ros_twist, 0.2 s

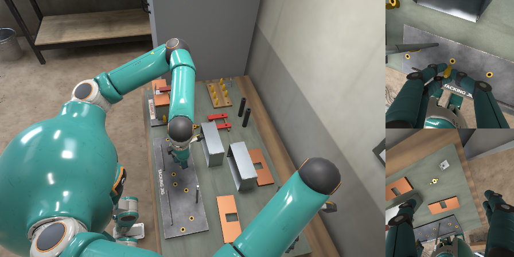R 613 -206 198, 0 0 -100, -27 -96 0, 126, tips 0 -75 146, 12 74 147, -12 74 147. L 361 65 82, -3 18 -98, 33 -92 -18, 0, tips 0 8 145, 12 -13 148, -12 -2 144. Base. Camera 350 -397 854, 8 61 -79, 99 -11 1

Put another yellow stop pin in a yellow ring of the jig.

right_twist: {linear: {x: 0.000, y: 0.000, z: 0.000}, angular: {x: 0.00, y: 0.00, z: 0.00}}
right_gripper: {position: 0.126}
right_thumb: {thumb_x: 0.000, thumb_y: 0.000, thumb_z: 0.000}
right_index: {index_x: 0.000, index_y: 0.000, index_z: 0.000}
right_middle: {middle_x: 0.000, middle_y: 0.000, middle_z: 0.000}
left_twist: {linear: {x: -0.001, y: -0.002, z: -0.032}, angular: {x: 0.00, y: 0.00, z: 0.00}}
left_gripper: {position: 0.000}
left_thumb: {thumb_x: 0.000, thumb_y: 0.000, thumb_z: 0.000}
left_index: {index_x: 0.000, index_y: 0.000, index_z: 0.000}
left_middle: {middle_x: 0.000, middle_y: 0.000, middle_z: 0.000}
cmd_vel: {linear: {x: 0.000, y: 0.000}, angular: {z: 0.00}}
